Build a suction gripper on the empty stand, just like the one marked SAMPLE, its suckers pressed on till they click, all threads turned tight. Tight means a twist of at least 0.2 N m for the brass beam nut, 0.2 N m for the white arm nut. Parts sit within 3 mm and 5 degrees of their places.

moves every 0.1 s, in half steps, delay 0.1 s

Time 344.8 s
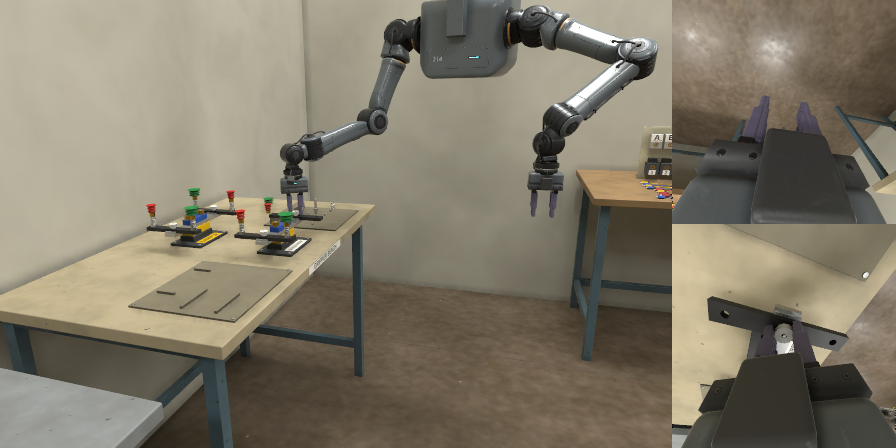C516 R461615692501600499599499517037e534539740 L655603622500600500404500529041e716491631

hold
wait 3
R499498502500500500490
R498482506
R499468519500496500500
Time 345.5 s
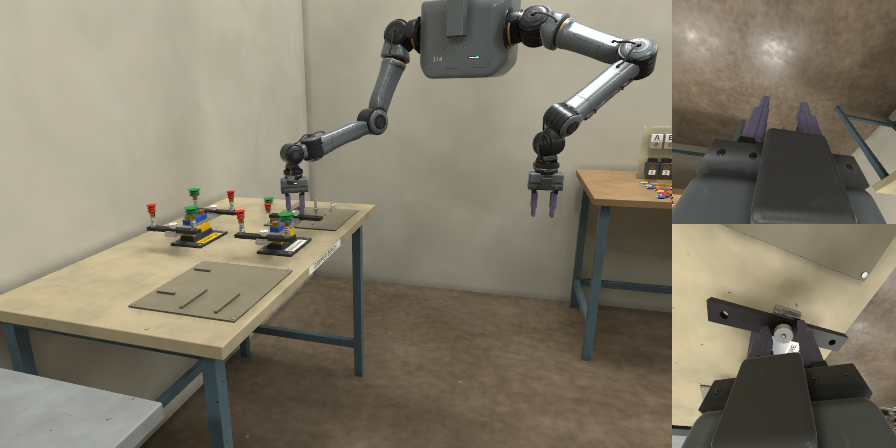C516 R461615692501600499599499516037e535539740 L655603622500600500404500529041e716491631

R499470548500490500500
R499480581500486500500
R498486597500484500500
R498490600500482500500
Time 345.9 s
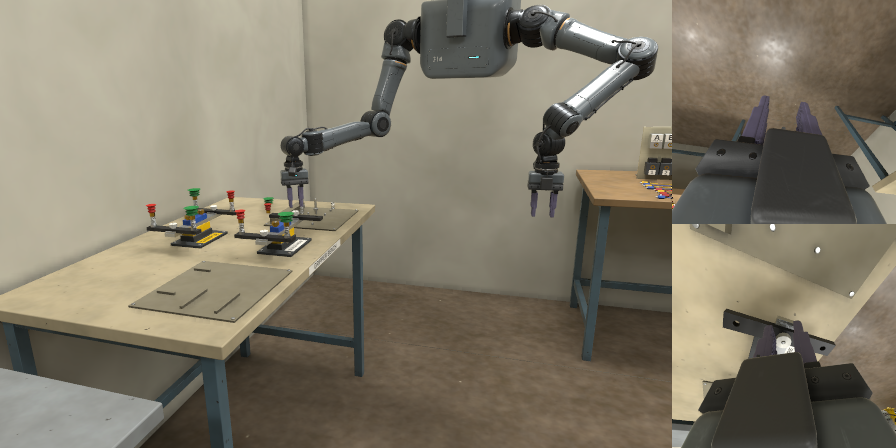C516 R461609705500600499597500524027e541543749 L655603622500600500404500529041e716491631

R499498598500482500500
R498506600501482498500
R496510599501484498500
R496510599500484500500
